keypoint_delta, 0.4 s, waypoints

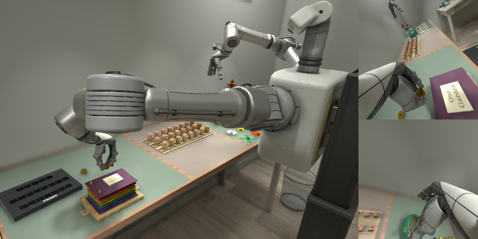R 210 251 1353, 0 100 0, -31 0 95, 104, tips 9 -10 133, 25 112 135, 7 113 135, -11 113 131. L -239 476 753, 0 100 0, -45 0 -89, 18, tips 16 -32 134, 26 -66 135, 7 -66 135, -11 -47 60. Base. Camera 569, 2 36 93, 100 -5 0

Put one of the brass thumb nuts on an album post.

R500500500 L478484444513499509486499487t501489497i499506498m500504498r500501500 B500500500
